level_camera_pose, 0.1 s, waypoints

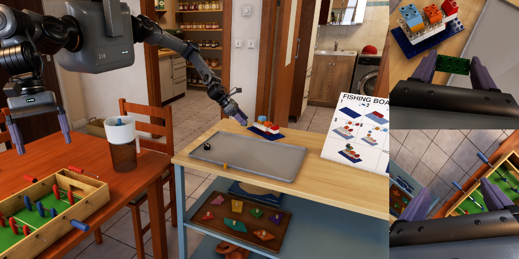R -372 283 614, 18 95 -25, -92 8 -38, 94. L 244 498 1324, 70 70 -16, -21 0 -98, 63. Base. Camera 591, -1 38 93, 100 2 0
R407571404518595475408508462094 L561625581570570484479500402063 B500500500

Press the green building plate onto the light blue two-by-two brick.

L563623582571570491488500401053
